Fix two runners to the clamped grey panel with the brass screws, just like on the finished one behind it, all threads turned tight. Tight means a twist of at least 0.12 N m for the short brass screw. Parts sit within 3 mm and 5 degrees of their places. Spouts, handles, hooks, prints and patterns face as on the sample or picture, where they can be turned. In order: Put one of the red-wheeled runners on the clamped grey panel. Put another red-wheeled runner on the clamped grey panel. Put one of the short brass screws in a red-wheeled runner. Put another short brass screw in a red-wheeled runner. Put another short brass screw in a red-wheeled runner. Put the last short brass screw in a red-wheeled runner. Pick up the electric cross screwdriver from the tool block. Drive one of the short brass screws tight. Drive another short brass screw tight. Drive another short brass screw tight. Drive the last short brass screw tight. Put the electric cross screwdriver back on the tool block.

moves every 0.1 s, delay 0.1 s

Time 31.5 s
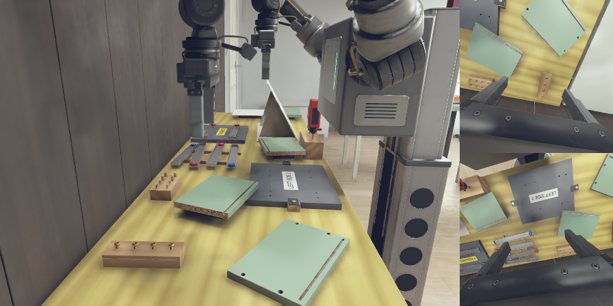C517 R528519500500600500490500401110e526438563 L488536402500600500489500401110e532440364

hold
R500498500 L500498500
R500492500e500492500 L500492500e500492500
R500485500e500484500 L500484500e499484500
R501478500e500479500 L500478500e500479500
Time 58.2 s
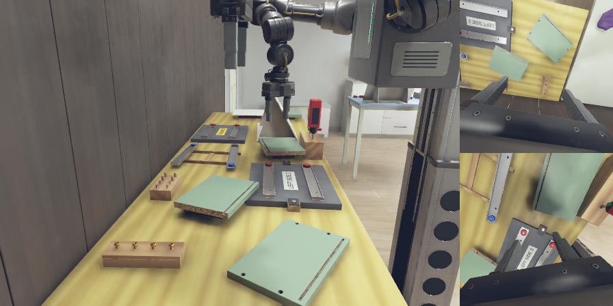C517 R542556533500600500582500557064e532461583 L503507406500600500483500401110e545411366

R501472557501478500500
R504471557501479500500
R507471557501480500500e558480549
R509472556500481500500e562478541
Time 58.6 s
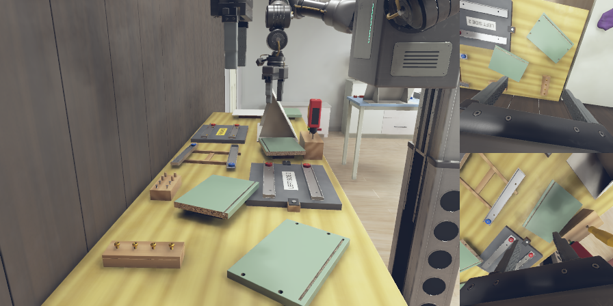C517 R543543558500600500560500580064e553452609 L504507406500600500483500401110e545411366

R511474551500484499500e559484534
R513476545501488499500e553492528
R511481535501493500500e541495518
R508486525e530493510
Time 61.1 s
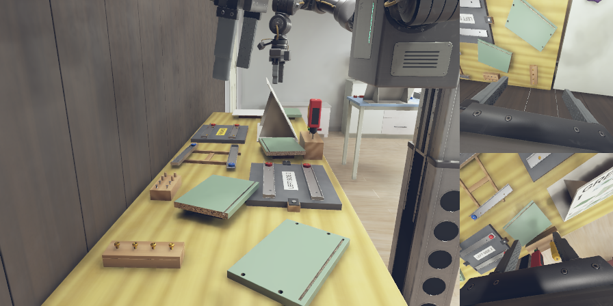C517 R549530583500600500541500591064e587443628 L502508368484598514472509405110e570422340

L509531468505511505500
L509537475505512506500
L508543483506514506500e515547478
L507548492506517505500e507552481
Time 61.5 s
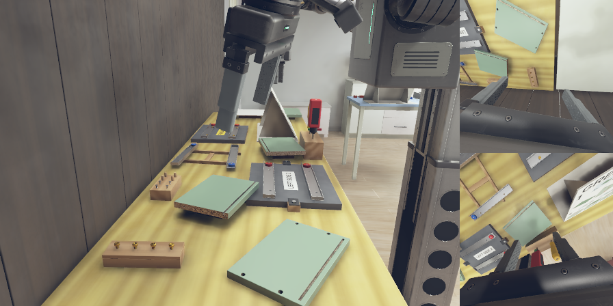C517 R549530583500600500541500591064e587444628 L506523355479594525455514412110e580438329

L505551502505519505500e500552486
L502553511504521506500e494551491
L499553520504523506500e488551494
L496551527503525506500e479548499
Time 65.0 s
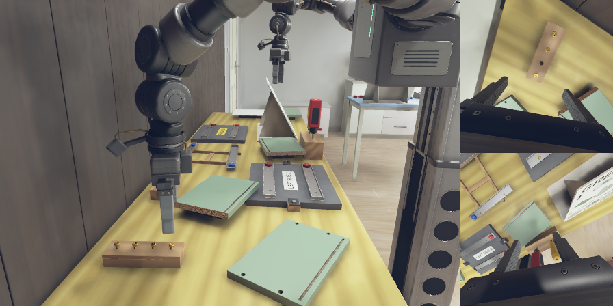C517 R549530584500600500541500591064e586443628 L472576387500600500489500599110e516470364

L500518500500504501460e499517500
L500505500500502501460
L501499500500500500460
L501499500500500500460
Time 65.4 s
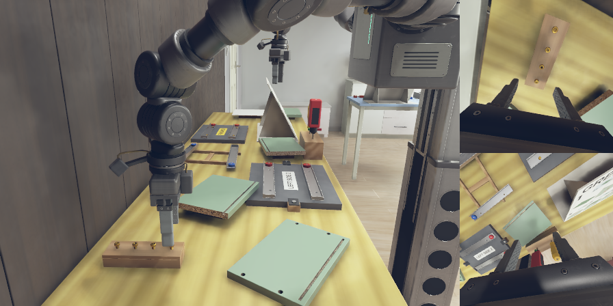C517 R549530583500600500541500591064e587443628 L472584387500600500496500600057e516478364

L500500500500500500470
hold
hold
hold
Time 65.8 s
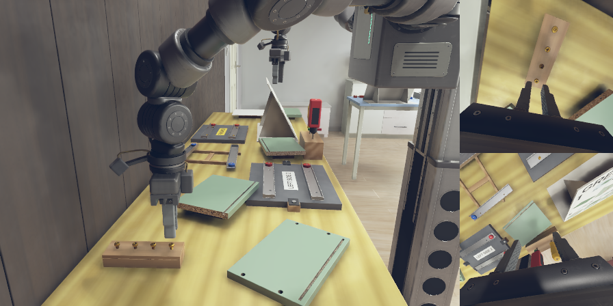C517 R549530583500600500541500591064e587443628 L472584387500600499495501600020e516478364

L499507500
L498515500501500500500
L498517500
L499514500
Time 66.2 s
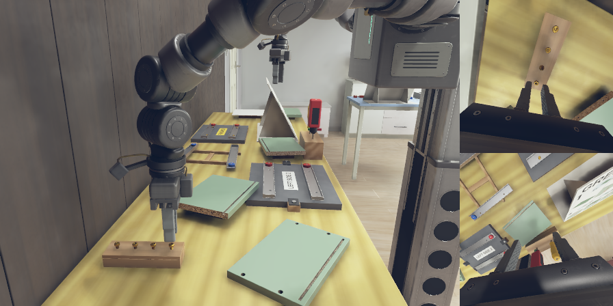C517 R549530584500600500541500591064e587443628 L472587387500600500495500600020e516480365

L500508500
hold
hold
L500500500500500500488
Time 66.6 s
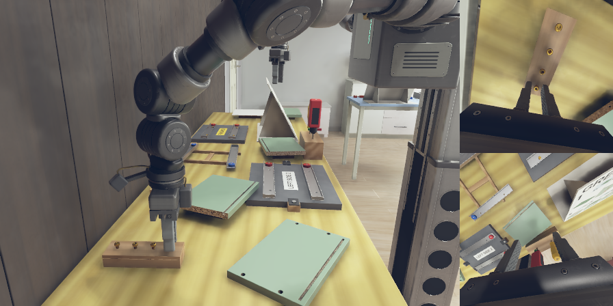C517 R549530583500600500541500591064e587443628 L472591387500600500495500600020e515482366

hold
hold
hold
hold
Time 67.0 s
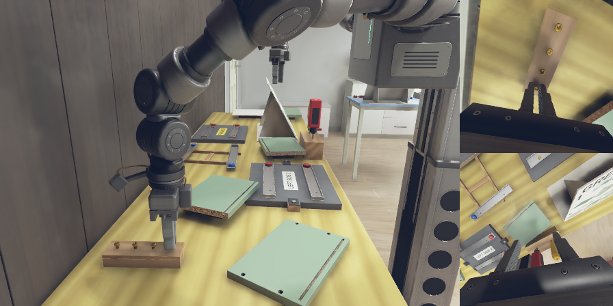C517 R549530583500600500541500591064e587443628 L472591387500600500495500600010e515482366

hold
L500500500500500500497
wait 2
L500494500
L500488500
L500482500
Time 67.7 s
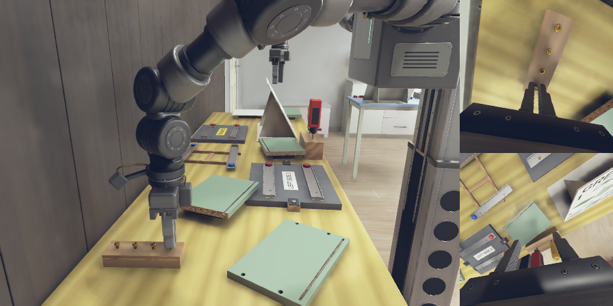C517 R549530583500600500541500591064e587443628 L472589387500600500495500600009e515482366

L503478503
L512477514
L523480527
L533487540e500489500
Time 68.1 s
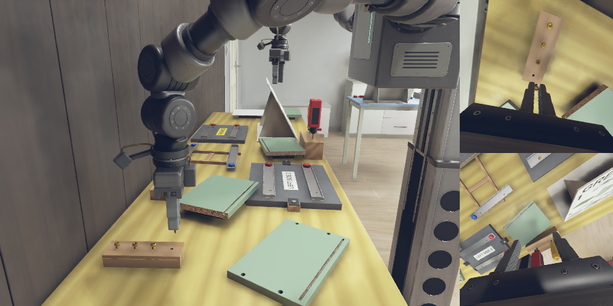C517 R549530583500600500541500591064e587443628 L475581391500600500495500600009e517476363

L539494547
L541498550
L541500550
L542500550
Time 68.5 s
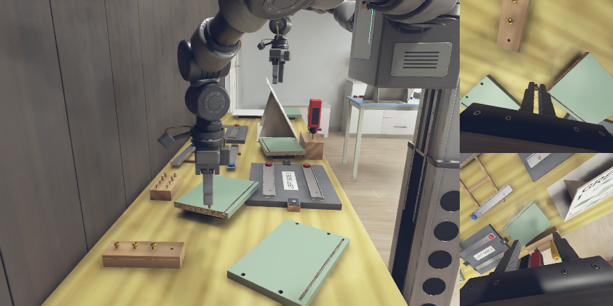C517 R549530584500600500541500591064e587443628 L491578411499600500495500600009e515474365

Re500499500 L542500550500501499500e483504533
L542500550e481505542
L541500550e481505545
L541500551
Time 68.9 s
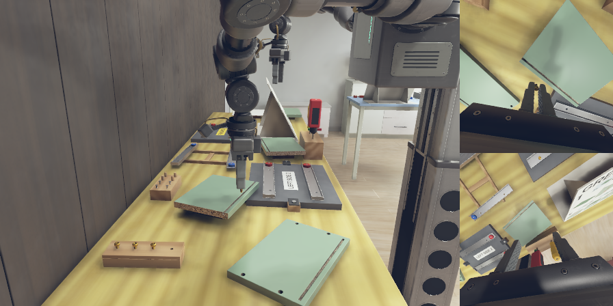C517 R549530583500600500541500591064e586443628 L509578433500600500496500600009e508476379

L542500551
L542500550
L542500550500501500500
L542500550e498506574
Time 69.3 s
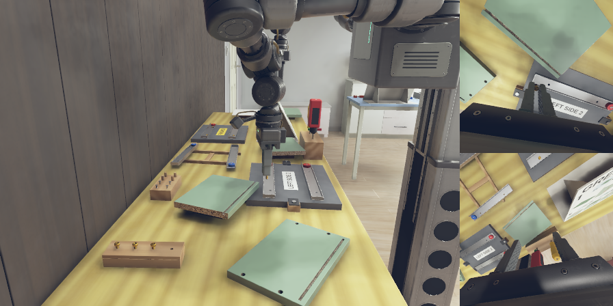C517 R549530583500600500541500591064e587443628 L527578454500600500497500600009e502480403

L541500550
L541500550
L542500550e518497577
L541500549e523494573
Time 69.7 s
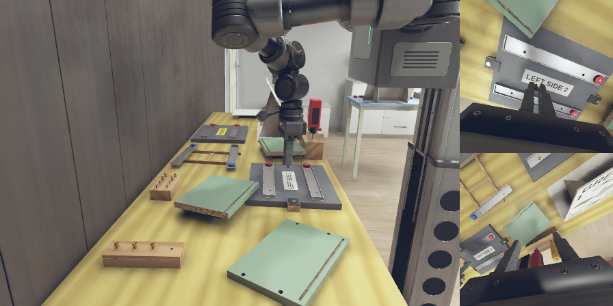C517 R549530584500600500541500591064e586443628 L545578476500600500497500600009e503483435

L540501549e527499565
L537508545e529514553
L532516539e527525540
L521521525
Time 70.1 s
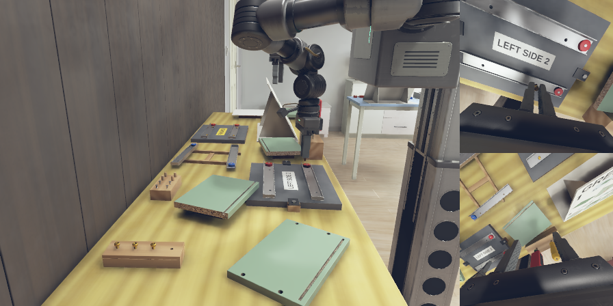C517 R549530584500600500541500591064e586443628 L563582498500600499497501600009e518487467

L510522511
L503515503
hold
hold
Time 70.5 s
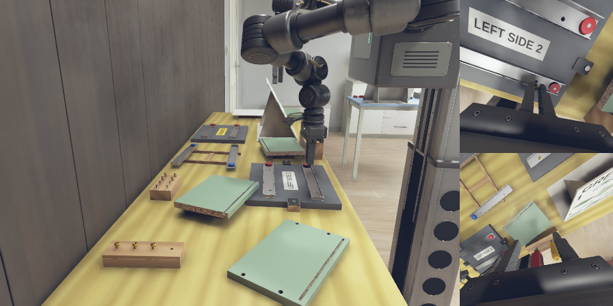C517 R549530583500600500541500591064e586443628 L566588501500600500497500600009e521493470

hold
L500504500
L499508500
L499509500
L499507499
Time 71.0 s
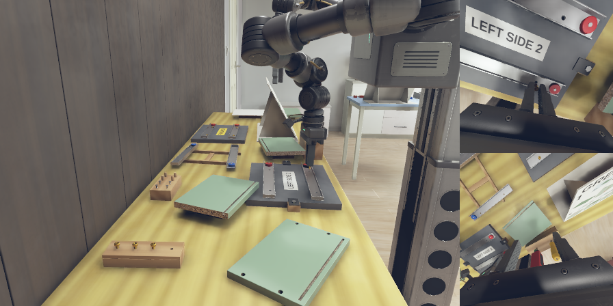C517 R549530584500600500541500591064e587443628 L566589501500600500497500600009e521494470

L500506499
L501504500500502500500
L501502500500508500500
L501501500500515500500e501505499
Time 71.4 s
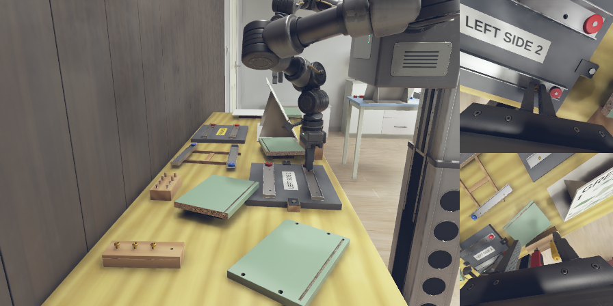C517 R549530584500600500541500591064e587443628 L565592501500600500498500600009e521496470

L501502500500518500500e500509496
L501501499500518500500
L501501499500511500500
hold
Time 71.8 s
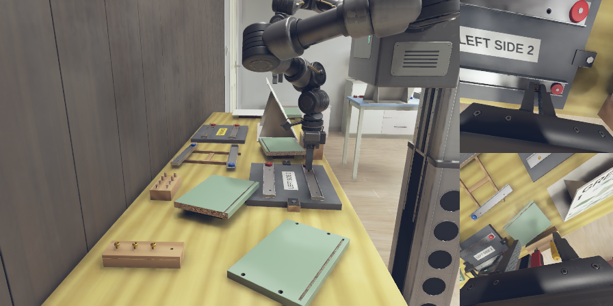C517 R549530583500600500541500591064e586443628 L565592501500600500524500597009e521497469

hold
hold
L500500500500500500500
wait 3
L500500500500500500510
hold
hold
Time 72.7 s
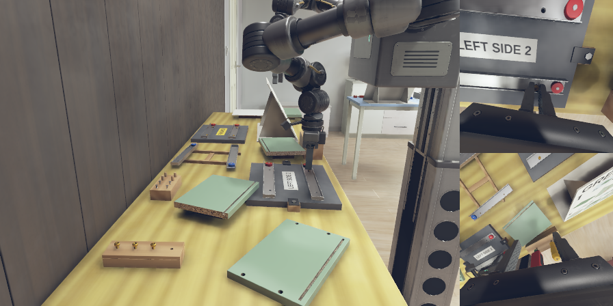C517 R549530584500600500541500591064e586443628 L565592501500600500525500597009e521497469

hold
L500496499
L499487497
L493480491
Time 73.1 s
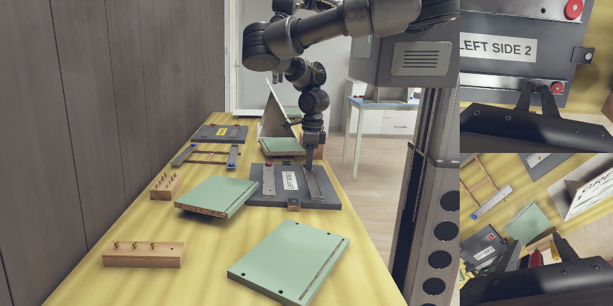C517 R549530584500600500541500591064e586443628 L565591501500600500525500597019e521497469

L481477478
L469479465
L461488456
L458496453
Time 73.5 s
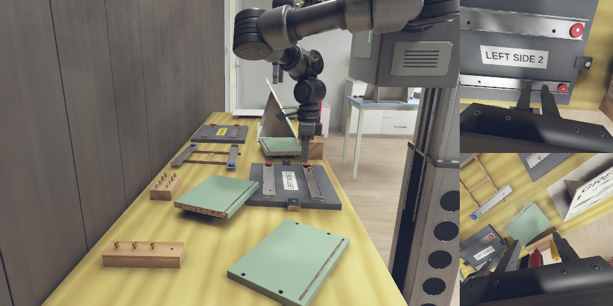C517 R549530584500600500541500591064e587443628 L556582491499600501525499597019e510488454

L457500451
L457500452
L457500452e487489431
L457500452e493488432
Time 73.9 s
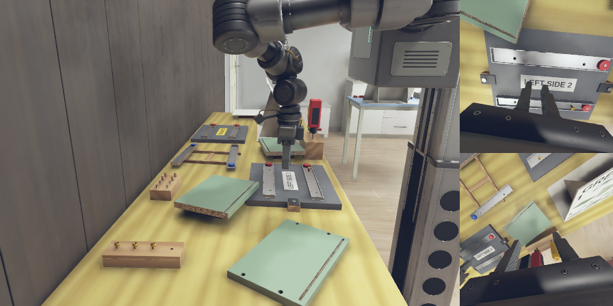C517 R549530583500600500541500591064e586443628 L539581472500600501525499597019e503486432

L457500453500499500500e499489434
L457500452
L457500452
L457500452
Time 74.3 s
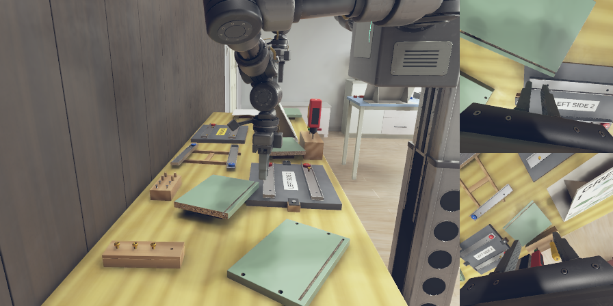C517 R549530583500600500541500591064e586443628 L521581452500600501524499597019e502481403

L457500453
L457500453e513489460
L457500452e513491466
L457499453
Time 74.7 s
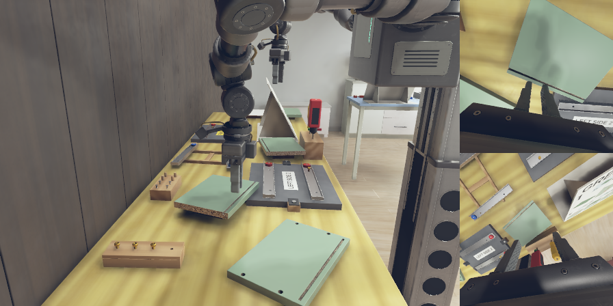C517 R549530583500600500541500591064e586443628 L502582431500600501524500597019e507477381

L458499453500499500500
L457499453
L457500452e508506485
L458501454
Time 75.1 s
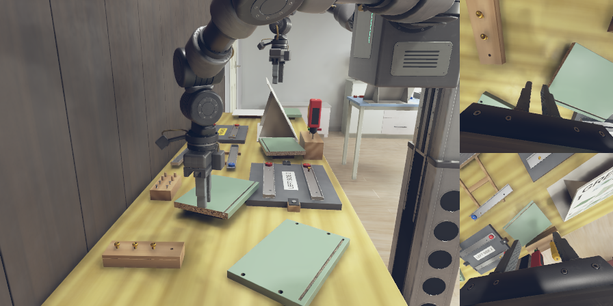C517 R549530583500600500541500591064e586443628 L484581411500600501523499597019e512475370

L461504457
L466505463
L475505473499500501500
L483504483
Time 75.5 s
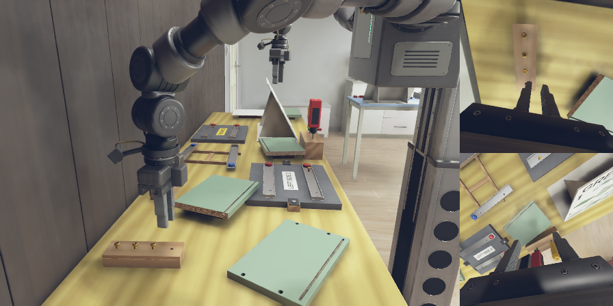C517 R549530583500600500541500591064e586443628 L466583391501600501523499597019e512479370

L492502492
hold
hold
hold
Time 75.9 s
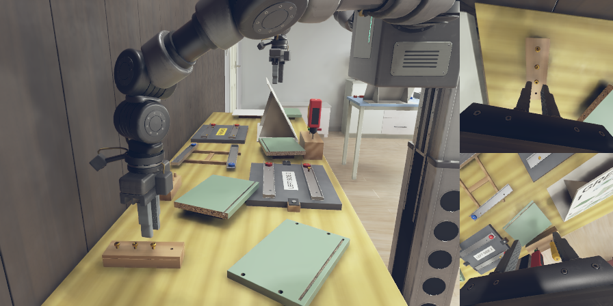C517 R549530583500600500541500591064e586443628 L463584388500600500523500597019e512480371

L501508500
L501516500
L501518500
L500514500
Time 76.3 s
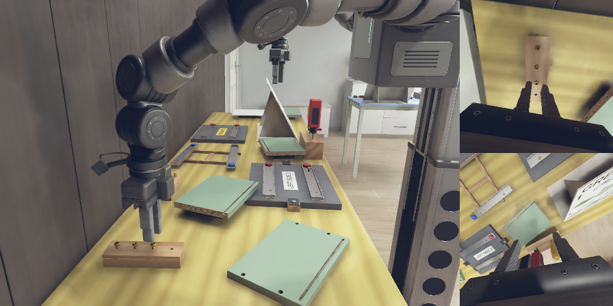C517 R549530583500600500541500591064e586443628 L463587388500600500523500597019e512482372

L500508501
L500503501
hold
L500500500500500500488
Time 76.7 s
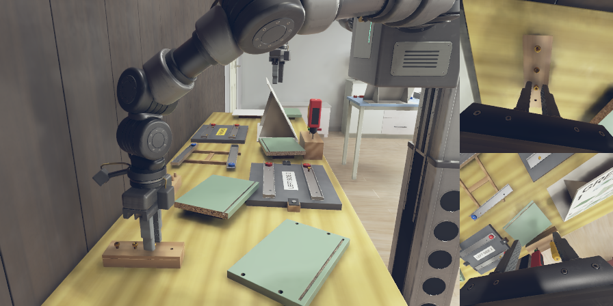C517 R549530583500600500541500591064e586443628 L463591388500600500523500597019e511485373

hold
hold
hold
hold
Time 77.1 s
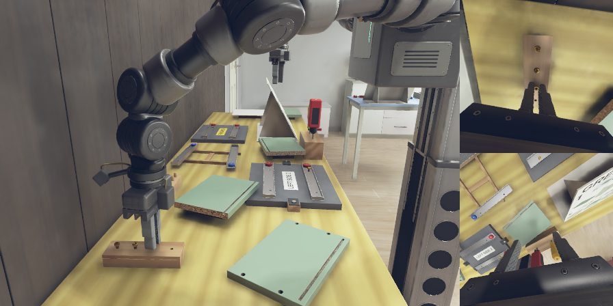C517 R549530583500600500541500591064e586443628 L463591388500600500523500597010e511485373

hold
L501494500500500500497
L501488500
L500482500
L501478502
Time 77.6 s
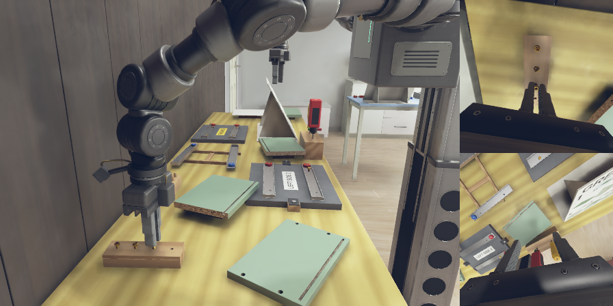C517 R549530583500600500541500591064e586443628 L463589388500600500523500597009e512483372

L509476515500499500500
L519479531500498500500
L528487545500497500500e499488500
L533494554500497499500
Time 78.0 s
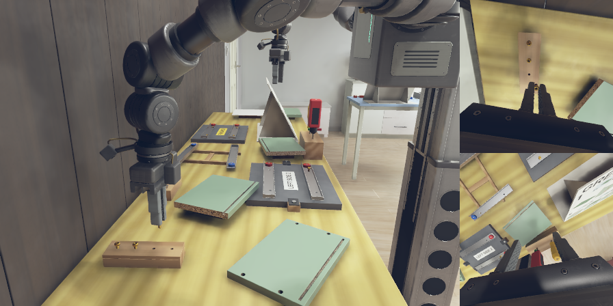C517 R549530583500600500541500591064e586443628 L467580394499600500522500598009e513477369

L534498558500497499500
L534500557500496499500
L535501557500496499500
L535500556500496500500
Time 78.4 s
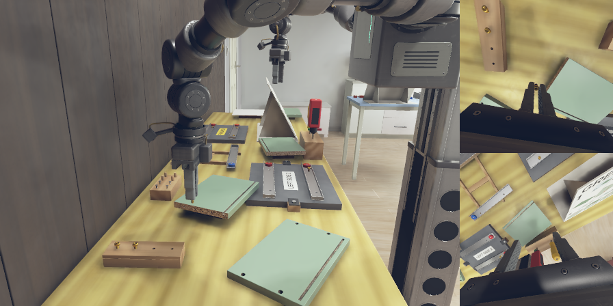C517 R549530584500600500541500591064e587443628 L481578418500600500517500599009e510476375

L535500557501496500500e487505535
L535500558501496500500e487505541
L534500556500495499500e488507547
L535500557500495499500e490508551
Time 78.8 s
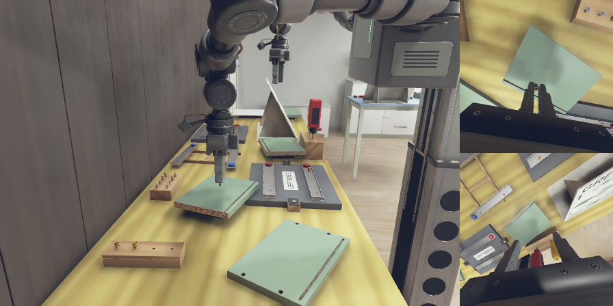C517 R549530583500600500541500591064e586443628 L496578442499600500511500599009e504479390

L534500557500496500500e493508556
L534500556500496500500e496507558
L534500557501496500500e500507560
L535500557500496499500e504505562
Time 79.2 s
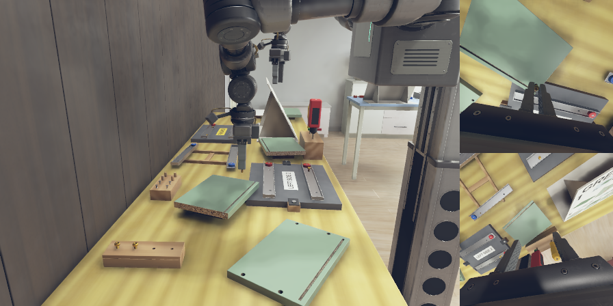C517 R549530583500600500541500591064e586443628 L511578467500600500504500600009e501482413

L534499557500497499500e509496567
L534501555500497500500e513496564
L531508550
L528516544500498500500
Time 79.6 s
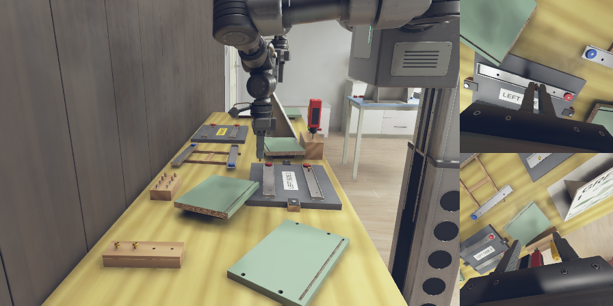C517 R549530584500600500541500591064e586443628 L527579494500600500499500600009e507484447

L517522529
L507522513501500500500
L502514504
L500505500
